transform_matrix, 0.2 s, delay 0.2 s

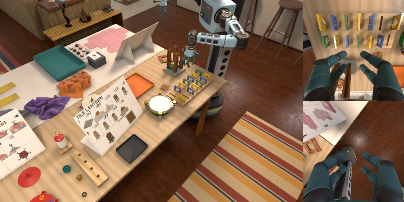R 379 -319 275, 1 0 -100, -31 -95 -1, 36, tips 19 -26 131, 19 26 131, -19 26 131, -19 -25 131. L 386 362 200, 0 -1 -100, 86 50 -1, 30, tips 19 23 131, 19 -23 131, -19 -23 131, -19 23 131. Base. Camera 979 1539 1157, -17 -67 -72, -97 26 -1
right matrix: 0.952 -0.305 0.007 0.379 -0.305 -0.952 0.004 -0.319 0.005 -0.006 -1.000 0.275; gripper: 0.036; thumb: 0.019 -0.026 0.131; index: 0.019 0.026 0.131; middle: -0.019 0.026 0.131; ring: -0.019 -0.025 0.131
left matrix: -0.503 0.864 -0.003 0.386 0.864 0.503 -0.014 0.362 -0.011 -0.010 -1.000 0.200; gripper: 0.030; thumb: 0.019 0.023 0.131; index: 0.019 -0.023 0.131; middle: -0.019 -0.023 0.131; ring: -0.019 0.023 0.131
base: 0.000 0.000 0.000

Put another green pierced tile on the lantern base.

right matrix: 0.952 -0.305 0.007 0.379 -0.305 -0.952 0.003 -0.319 0.005 -0.005 -1.000 0.275; middle: -0.019 0.025 0.131; ring: -0.019 -0.026 0.131
left matrix: -0.506 0.863 0.002 0.388 0.863 0.506 -0.002 0.403 -0.003 0.001 -1.000 0.113; gripper: 0.031; thumb: 0.019 0.024 0.131; ring: -0.019 0.024 0.131
